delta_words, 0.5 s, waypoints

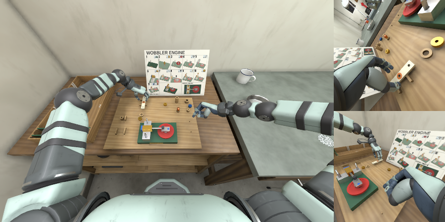R 137 456 314, -67 69 -25, -35 0 94, 0, tips 18 37 68, 14 41 105, 5 37 62, -9 34 56. L -160 534 505, 0 100 7, -100 0 -1, 37, tips 13 -14 105, 20 -64 106, 5 -64 105, -8 -34 55. Base. Head 0 53. Camera 596, 0 80 60, 100 0 0

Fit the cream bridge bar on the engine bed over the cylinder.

R right 0t500500500i500500500m500500500r500500500 L right 4 down 27 near 2 cw 1 close 7t500497500i500504500m500502500r500500501 B500500500
